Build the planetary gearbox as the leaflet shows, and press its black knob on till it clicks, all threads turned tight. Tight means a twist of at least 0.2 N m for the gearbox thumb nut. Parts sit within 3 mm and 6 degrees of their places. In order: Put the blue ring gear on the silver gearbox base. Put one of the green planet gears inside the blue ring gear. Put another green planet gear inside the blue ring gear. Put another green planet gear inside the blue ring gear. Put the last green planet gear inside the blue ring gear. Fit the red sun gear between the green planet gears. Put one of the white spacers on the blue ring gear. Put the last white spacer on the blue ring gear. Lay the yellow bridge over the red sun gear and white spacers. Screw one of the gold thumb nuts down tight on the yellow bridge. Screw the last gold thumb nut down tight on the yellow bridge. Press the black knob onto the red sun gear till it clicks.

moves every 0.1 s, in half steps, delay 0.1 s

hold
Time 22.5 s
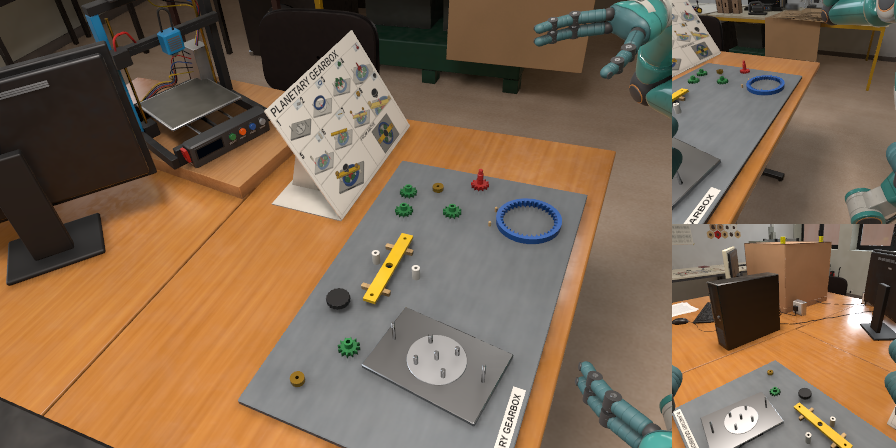C541 R577603456409516462461497592126t500425646i512574647m488574647e645656518 L573655344514527595599505484126t500575645i512426647m488426647e611695269

Rt500498499i500503499m500503499
Rt500490494i500510495m500510495
Rt500481487i500520488m500520488
Rt500477482i500525484m500525484
Rt500481485i500521486m500521486
hold
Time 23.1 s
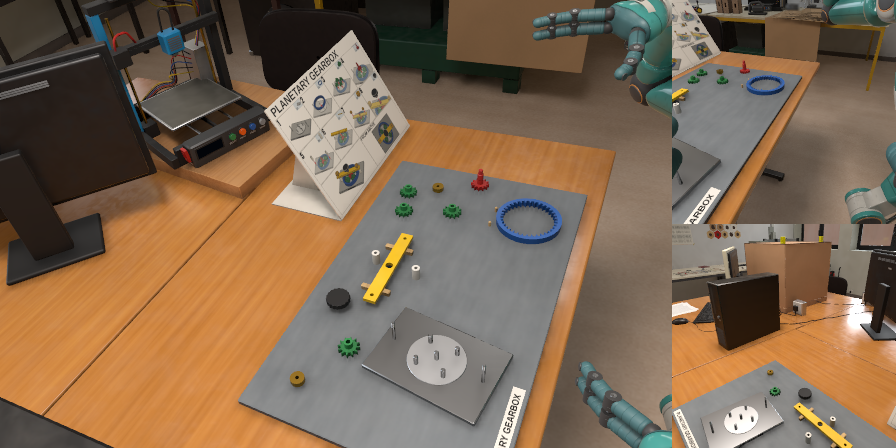C541 R577603456409516462461497592126t500403630i512598633m488598633e645656518 L573655344514527595599505484126t500575645i512426647m488426647e611695269

hold
hold
R498502501502500499500t500501500i500499500m500499500
R487516506512494497500t500509508i500489506m500489506
R475532509526488495500t500512510i500487508m500487508
R473552493541482491500t500512510i500489507m500489507
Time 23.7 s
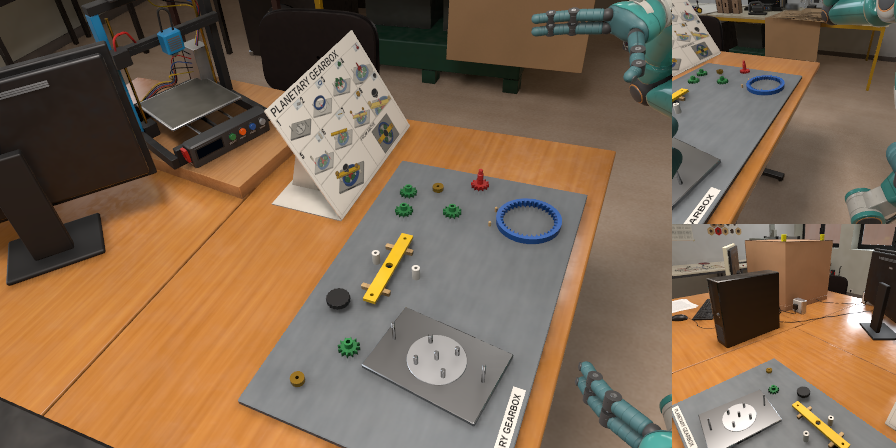C541 R576606456410519461458492591126t500402629i512597633m488597633e645657518 L573655344514527595599505484126t500575645i512426647m488426647e611695269

R476568471553476488500t500512509i500490507m500490507
R480578466561472488500t500505504i500492505m500492505
R483586469565470487500t500505503i500493504m500493504
R486592479564468485500
R491596488564466485500t500507504i500494503m500494503
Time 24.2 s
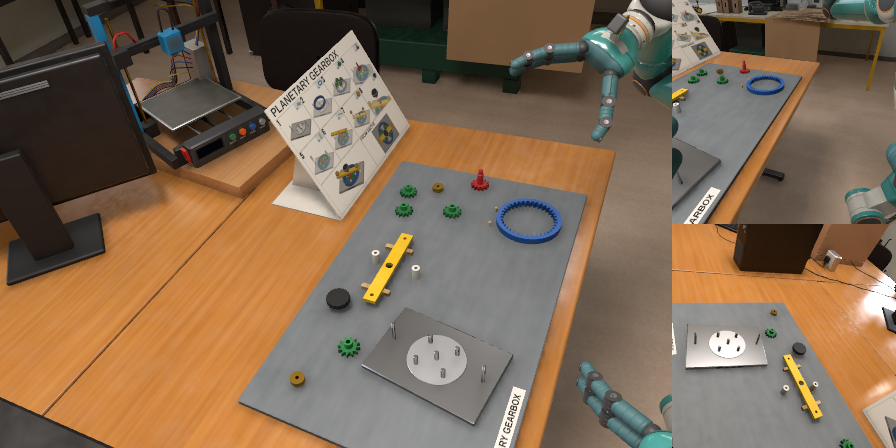C541 R570627450424550459436456563126t500415639i512584641m488584641e646647519 L573655345514527595599505484126t500575645i512426647m488426647e611695269

R494598500562464483500t500500501i500499500m500499500
R496602507561464481500t500505502i500496502m500496502
R500602516559462480500t500498499i500502499m500502499
R505602526556462479500t500499500i500501500m500501500
R507600535551464476500
